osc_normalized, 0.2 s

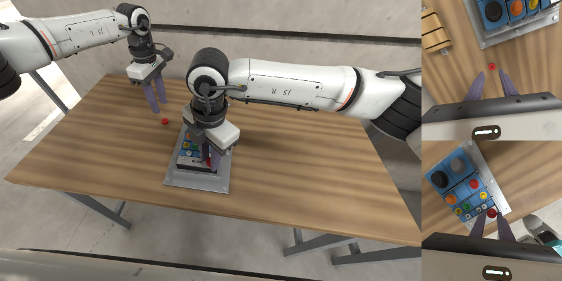R 392 33 87, 0 0 -100, -67 -74 0, 31. L 608 236 90, 0 -1 -100, -97 23 0, 43. Base. Head 5 52. Camera 145 7 491, 62 6 -78, 10 -100 0

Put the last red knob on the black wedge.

[-0.005, -0.013, 0.000, 0.000, 0.000, 0.637, 0.52, 0.000, 0.000, 0.000, 0.000, 0.000, 0.000, 0.33, 0.000, 0.000, 0.000, 0.000, 0.000]
